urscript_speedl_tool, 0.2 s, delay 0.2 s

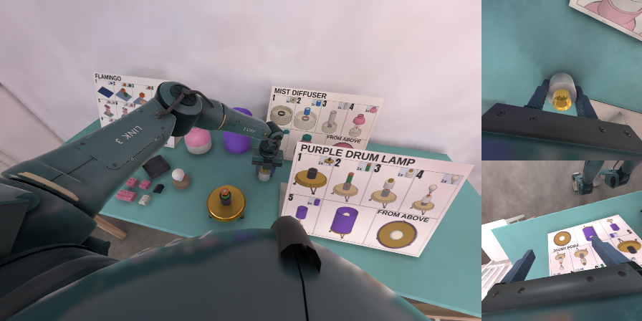R 419 217 67, 0 100 0, -97 0 25, 110. L 99 546 412, 0 100 0, 99 0 -11, 47. Base. Head 14 49. Camera 572, 0 75 66, 100 0 0

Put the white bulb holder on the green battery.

speedl(in_tool([0.000, 0.000, 0.000, 0.00, 0.00, 0.00]), a=5) # right
rq_move(0) # right
speedl(in_tool([-0.055, -0.054, -0.204, -0.01, 0.01, -0.90]), a=5) # left
rq_move(161) # left
set_base([0.000, 0.000, 0.00])
set_head([0.00, 0.00])
